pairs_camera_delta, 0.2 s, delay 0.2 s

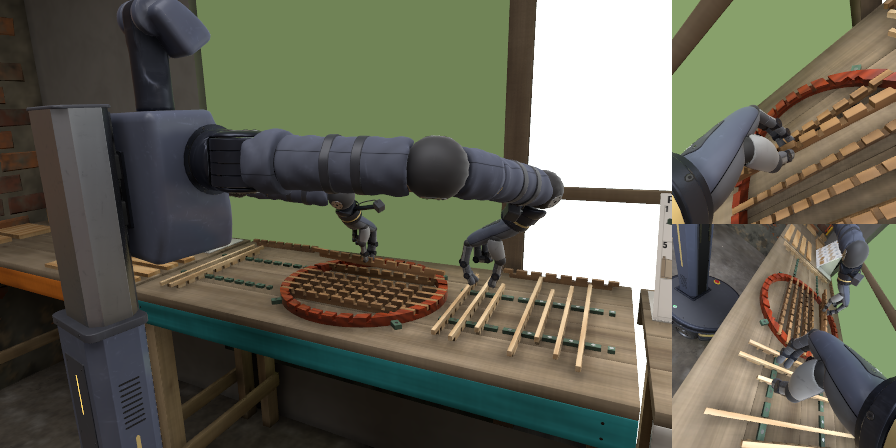R 304 115 987, 4 97 23, -77 -12 63, 24, tips 15 27 124, 23 67 126, 6 67 126, -10 40 66, -21 39 59. L 91 94 1370, 5 97 22, -51 22 -83, 7, tips 15 -36 124, 24 -57 126, 7 -58 125, -10 -40 62, -20 -38 55. Base. Camera 1269, -4 -97 -23

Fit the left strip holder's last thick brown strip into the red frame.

R: position x=-1 y=+0 z=+0 grip=+1 thumb thumb_x=+0 thumb_y=+0 thumb_z=+0 index index_x=+0 index_y=+0 index_z=+0 middle middle_x=+0 middle_y=+0 middle_z=+0 ring ring_x=+0 ring_y=+0 ring_z=-1 little little_x=+1 little_y=+0 little_z=-1 | L: position x=+5 y=+15 z=+4 rotation rx=+0.4 ry=-0.9 rz=-0.8 grip=-7 thumb thumb_x=+2 thumb_y=-18 thumb_z=-6 index index_x=-2 index_y=+9 index_z=-3 middle middle_x=-1 middle_y=+7 middle_z=-3 ring ring_x=+0 ring_y=+0 ring_z=+0 little little_x=+0 little_y=+0 little_z=+1 | base forward=+0 left=+0 turn_left=+0.0
